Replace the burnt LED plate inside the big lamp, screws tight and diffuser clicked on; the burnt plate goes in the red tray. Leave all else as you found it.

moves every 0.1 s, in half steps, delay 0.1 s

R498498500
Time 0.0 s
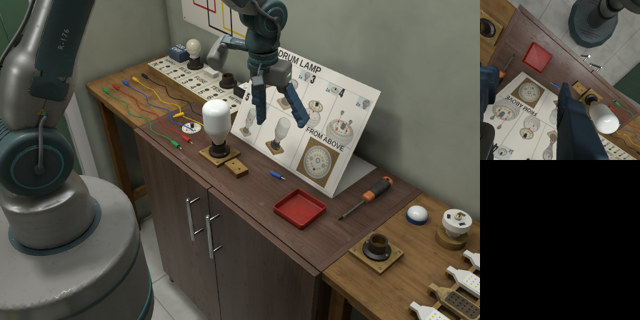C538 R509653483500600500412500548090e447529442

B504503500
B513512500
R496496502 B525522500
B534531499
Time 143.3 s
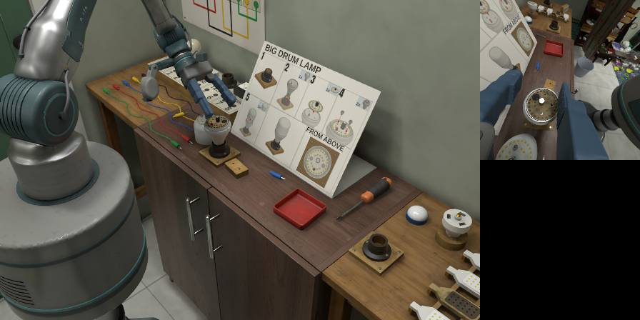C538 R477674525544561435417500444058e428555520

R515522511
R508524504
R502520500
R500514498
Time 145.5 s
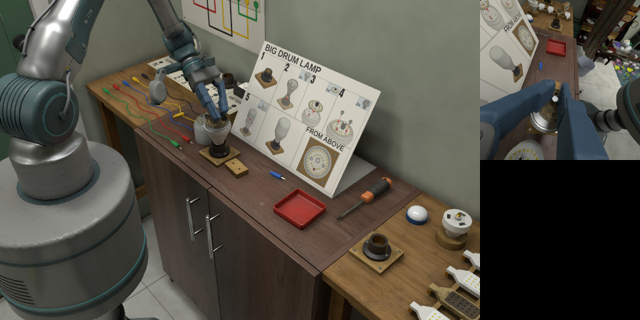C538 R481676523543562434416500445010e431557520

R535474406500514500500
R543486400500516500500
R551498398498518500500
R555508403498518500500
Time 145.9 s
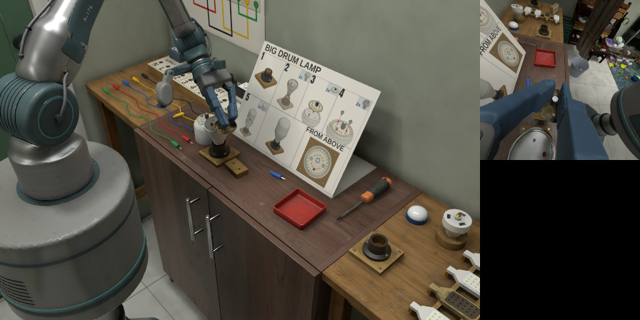C538 R489671505536562431412500453010e438550510

R561520407500516500500
R563528411500516500500
R566538417500516500500
R570546425500514498500
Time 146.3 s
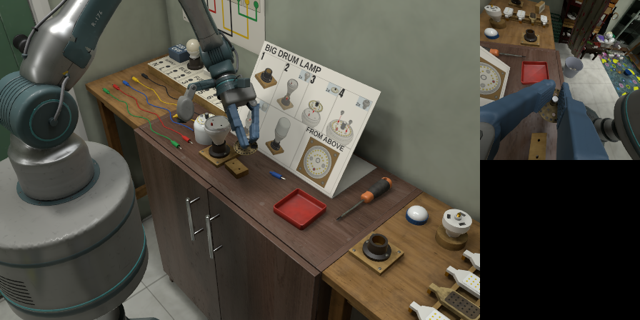C538 R503676483526562426406499467010e455554500

R572552432498514498500
R571558438498514498500
R573564446500512498500
R570566454500510498500
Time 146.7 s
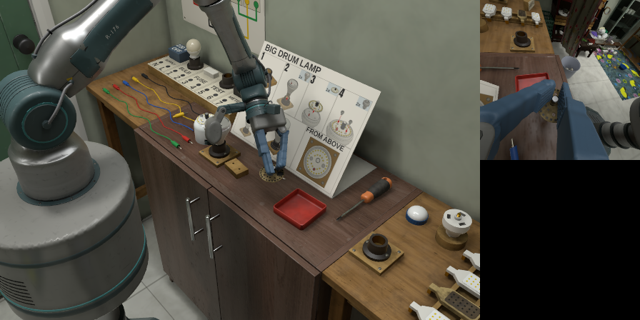C538 R517686471518561423403499476010e467563495

R560562465500508500500
R545552476500506500500
R529536487
R514522495
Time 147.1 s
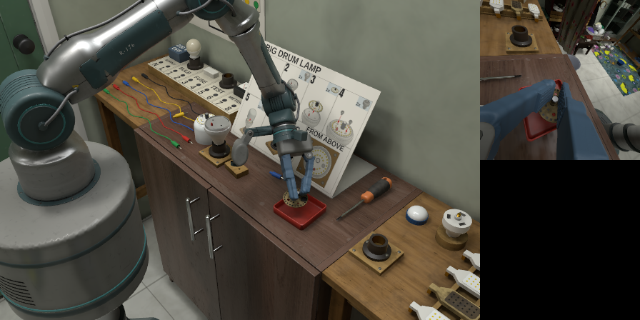C538 R530699463512561422401498483010e479578491

R504508498
R500502498502500498500
hold
hold
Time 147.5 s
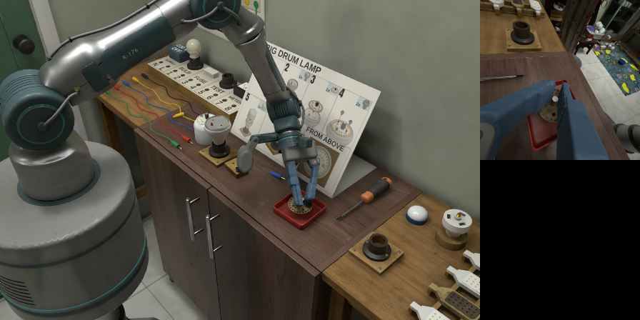C538 R532702462512562422401499484010e480581490

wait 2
R496496502
hold
R496496502
R496496500
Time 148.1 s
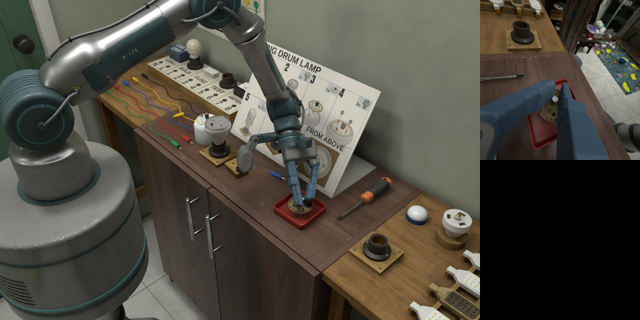C538 R532702463513562423401500484010e480581490

hold
hold
R496498498
R496502496
R496504496
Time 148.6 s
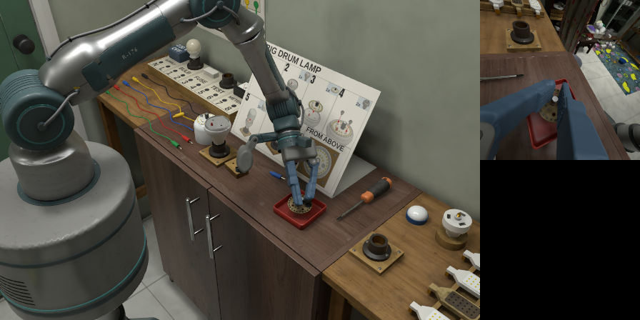C538 R532702463513562423401500484010e480581490

R496506496
R496506498
R496506500
R498506500
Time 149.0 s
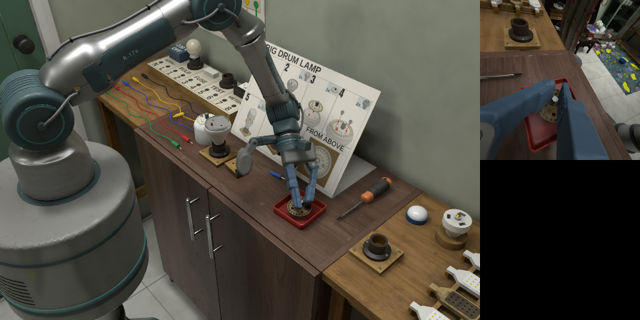C538 R531704462512562422401499484010e481582490

R498506500
R498506500
R498506500
R498508500
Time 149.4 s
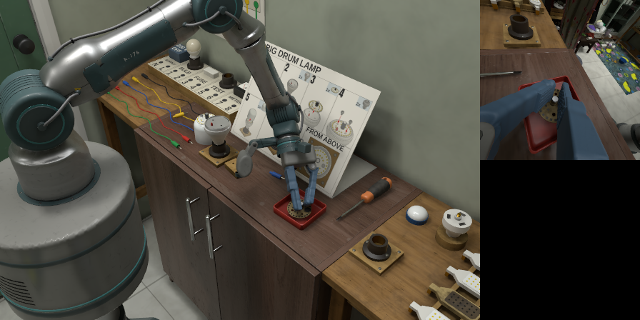C538 R531706462512562422401499484010e481584491

R498508498
R496506498
R498496500
R498494500
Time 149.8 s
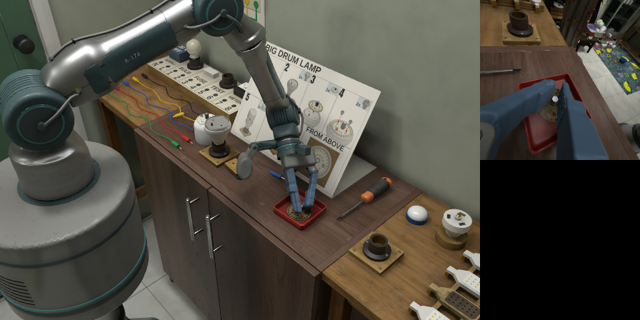C538 R531708462513562422401499484010e482585491

hold
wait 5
R496496498500500500507
hold
hold
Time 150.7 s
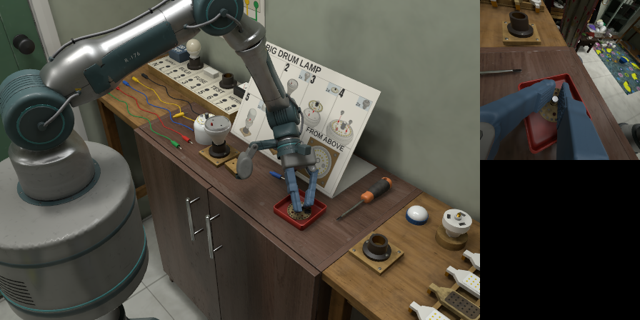C538 R531707462512562422401499484010e482585491

hold
hold
R496496500
R494492500
R494486500
